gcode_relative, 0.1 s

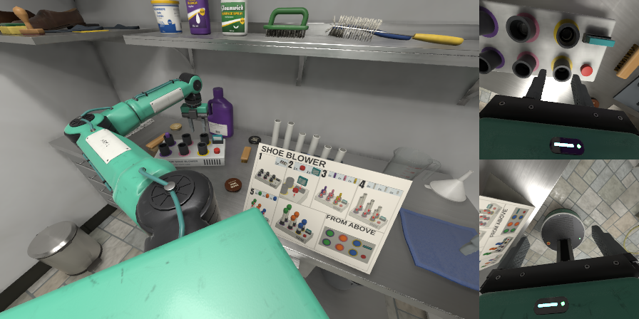R 499 -38 288, 0 0 -100, 0 -100 0, 110. L 210 802 180, -1 0 -100, 90 -45 0, 44. Base. Head 65 40. Camera 89 80 591, 32 69 -65, 91 -42 0

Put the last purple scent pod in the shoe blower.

T2 G91 G1 X18.1 Y-15.8 Z-3.3 A0.0 B-0.1 C-0.4 S44.3
